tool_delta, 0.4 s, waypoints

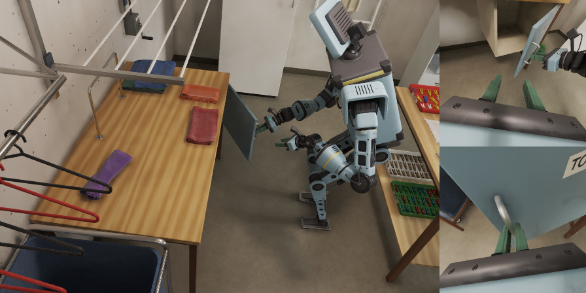R 310 1371 1604, -83 54 -15, -16 2 99, 10. L 408 1263 1390, -61 58 54, 67 1 75, 46. Base. Camera 1994, 4 69 73, 100 -6 0

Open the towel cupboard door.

R462542442501498499497 L500500500500500500500 B500500500
